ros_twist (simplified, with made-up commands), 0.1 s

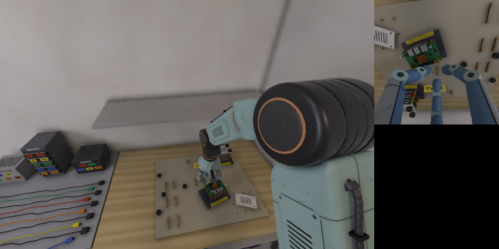R 455 32 148, 5 -3 -100, 57 82 0, 24, tips 0 -20 146, 17 10 146, -17 10 146. Base. Camera 56 195 734, 81 -14 -56, -17 -99 0

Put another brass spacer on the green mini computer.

twist: {linear: {x: 0.083, y: 0.023, z: 0.039}, angular: {x: -0.01, y: -0.10, z: 0.33}}
gripper: {position: 0.025}
thumb: {thumb_x: 0.000, thumb_y: 0.000, thumb_z: 0.000}
index: {index_x: 0.000, index_y: 0.000, index_z: 0.000}
middle: {middle_x: 0.000, middle_y: 0.000, middle_z: 0.000}
cmd_vel: {linear: {x: 0.000, y: 0.000}, angular: {z: 0.00}}
